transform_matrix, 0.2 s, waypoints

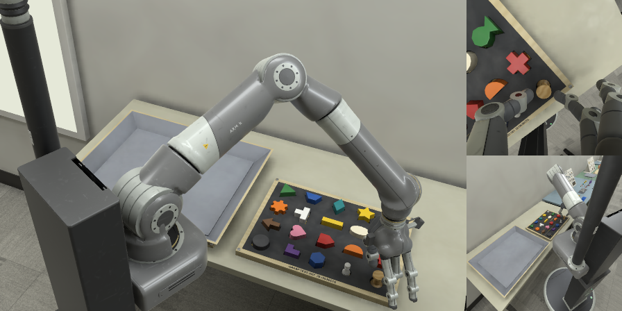R 574 -288 872, -1 -3 -100, -34 -94 3, 38, tips 0 -33 176, 30 104 172, 0 29 179, -30 104 172. Base. Camera -369 -734 2042, 52 57 -64, 75 -66 2
matrix: 0.941 -0.338 -0.011 0.574 -0.338 -0.940 -0.032 -0.288 0.001 0.034 -0.999 0.872; gripper: 0.038; thumb: 0.000 -0.033 0.176; index: 0.030 0.104 0.172; middle: 0.000 0.029 0.179; ring: -0.030 0.104 0.172
base: 0.000 0.000 0.000

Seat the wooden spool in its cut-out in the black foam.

matrix: 0.941 -0.338 -0.012 0.570 -0.338 -0.941 -0.031 -0.279 -0.001 0.034 -0.999 0.903; gripper: 0.066; thumb: 0.000 -0.046 0.176; index: 0.030 0.119 0.162; middle: 0.000 0.043 0.178; ring: -0.030 0.119 0.161
